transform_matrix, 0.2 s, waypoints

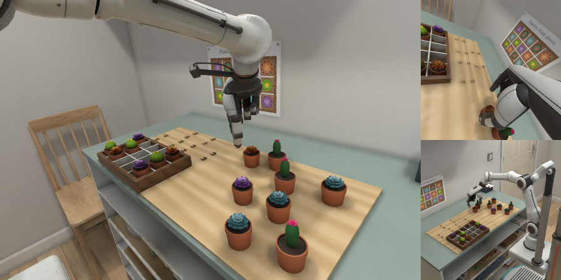R 679 39 115, -1 0 -100, 67 74 0, 47, tips 21 19 177, 21 113 178, 9 61 105, -14 57 94, -31 56 84. Base. Camera 201 -396 375, 61 70 -39, 72 -68 -10
matrix: -0.739 0.673 -0.007 0.679 0.673 0.739 0.002 0.039 0.007 -0.003 -1.000 0.115; gripper: 0.047; thumb: 0.021 0.019 0.177; index: 0.021 0.113 0.178; middle: 0.009 0.061 0.105; ring: -0.014 0.057 0.094; little: -0.031 0.056 0.084
base: 0.000 0.000 0.000

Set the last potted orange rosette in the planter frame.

matrix: -0.713 0.701 0.003 0.701 0.701 0.713 -0.001 0.013 -0.003 0.001 -1.000 0.107; middle: 0.009 0.062 0.105
